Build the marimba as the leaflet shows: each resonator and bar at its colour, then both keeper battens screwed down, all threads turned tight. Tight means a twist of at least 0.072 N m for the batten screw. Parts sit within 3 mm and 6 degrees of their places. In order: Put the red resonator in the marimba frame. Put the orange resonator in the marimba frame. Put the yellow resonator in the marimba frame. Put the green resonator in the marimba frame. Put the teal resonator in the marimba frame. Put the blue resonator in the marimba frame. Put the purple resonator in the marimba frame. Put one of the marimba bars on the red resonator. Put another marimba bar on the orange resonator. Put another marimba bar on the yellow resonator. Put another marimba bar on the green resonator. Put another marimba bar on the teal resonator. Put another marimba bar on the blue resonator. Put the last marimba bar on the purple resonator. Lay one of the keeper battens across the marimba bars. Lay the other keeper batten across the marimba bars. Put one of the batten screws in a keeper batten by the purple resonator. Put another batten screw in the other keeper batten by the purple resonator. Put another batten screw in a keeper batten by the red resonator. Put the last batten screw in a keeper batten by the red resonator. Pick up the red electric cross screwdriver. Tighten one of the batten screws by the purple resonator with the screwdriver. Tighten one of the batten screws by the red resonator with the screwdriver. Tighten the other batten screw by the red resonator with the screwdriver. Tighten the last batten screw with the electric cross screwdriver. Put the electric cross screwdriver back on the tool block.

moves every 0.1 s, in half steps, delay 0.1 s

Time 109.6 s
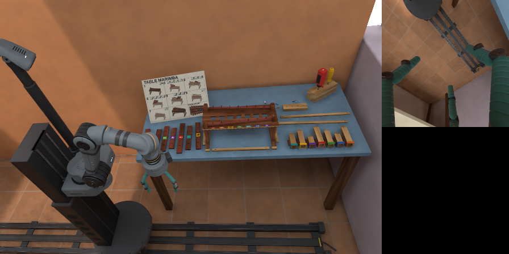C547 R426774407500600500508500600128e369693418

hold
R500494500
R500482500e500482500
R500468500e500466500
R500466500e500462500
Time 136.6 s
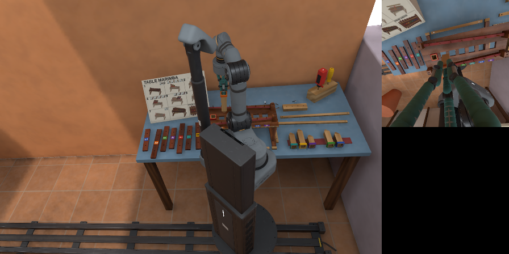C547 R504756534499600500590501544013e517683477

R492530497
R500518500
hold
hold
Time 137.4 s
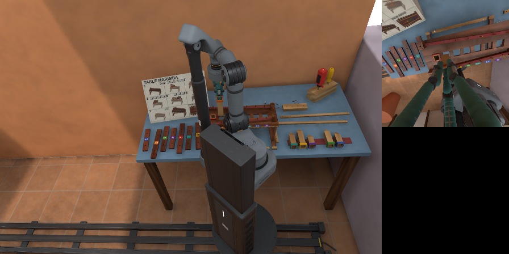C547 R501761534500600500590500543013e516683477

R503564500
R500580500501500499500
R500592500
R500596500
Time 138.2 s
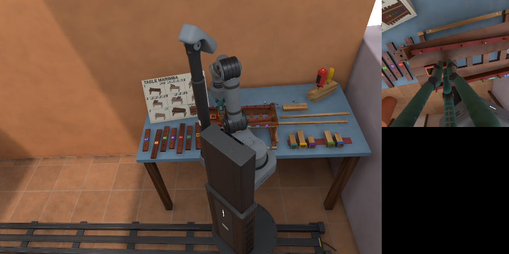C547 R502793533501600500590499543013e512684488

R500514500
hold
R500502500
hold
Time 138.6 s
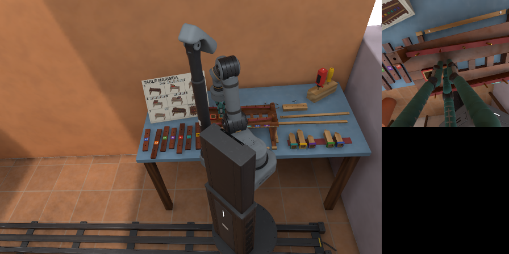C547 R502796533501600501590499543013e511684489

R500502500500500500513
hold
hold
hold
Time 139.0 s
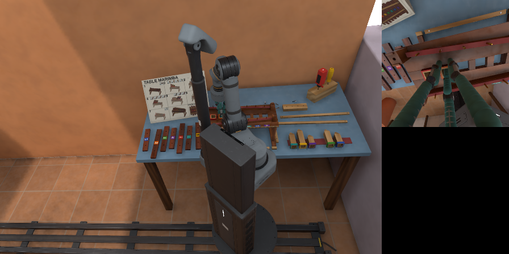C547 R502796533501600500590499543026e511684489

R500496500
R500480500
R504458502
R524442502498498504500
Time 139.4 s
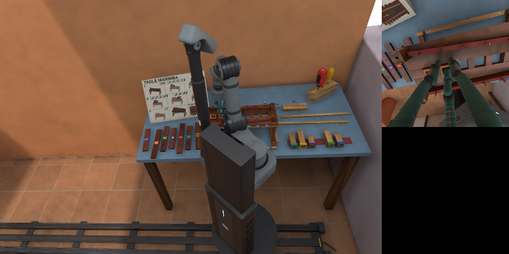C547 R502791533501600501590499543026e512683486

R551436502497496511500e556496469
R588448503498492518500
R617466500498490524500
R626476494502488528500
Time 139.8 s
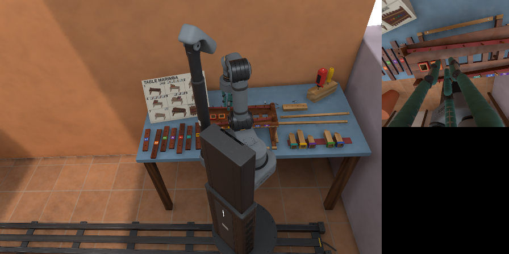C547 R519780533489599500587510548026e527683480

R626480492506488530500
R624484486512490530500
R621486480516492529500
R623492473522494529500
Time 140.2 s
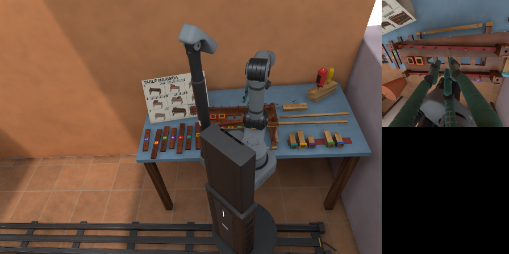C547 R546777529466594507579524556026e546683477

R623496470529496528500
R622502463535496525500
R620510456539498524500
R618522450545502521500
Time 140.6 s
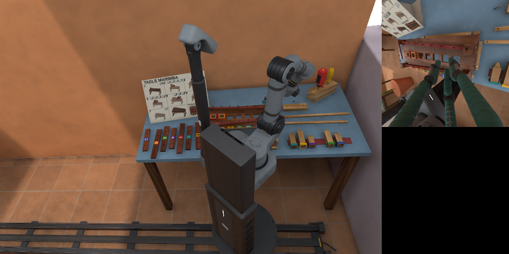C547 R571777521448581528573524564026e570684473

R612534444549506517500
R598550438552508512500
R584560435554510505500
R569568436552514500500
